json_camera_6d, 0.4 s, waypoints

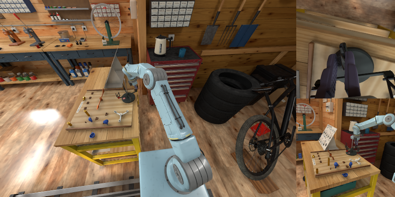R -109 -100 893, 17 57 80, 50 65 -58, 13. Base. Camera 708, 0 -67 -74
{"arm": {"position": [-0.109, -0.100, 0.893], "rotation": [0.851, -0.497, 0.171, 0.496, 0.651, -0.575], "gripper": 0.013}, "base": [0.000, 0.000, 0.000]}

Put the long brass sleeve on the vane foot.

{"arm": {"position": [-0.120, -0.133, 0.773], "rotation": [0.793, -0.574, 0.204, 0.580, 0.611, -0.538], "gripper": 0.031}, "base": [0.000, 0.000, 0.000]}
